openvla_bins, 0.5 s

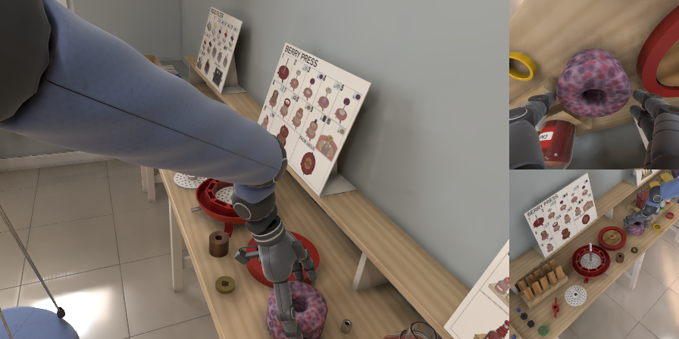R 94 271 741, 36 83 42, 23 -51 83, 132, tips 0 -78 177, 15 77 178, -15 76 178. Base. Camera 1452, 8 -86 -50

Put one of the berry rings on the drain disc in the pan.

128 127 128 128 128 128 204 128 132 128 128 124 128 128 125 128 128 128 128
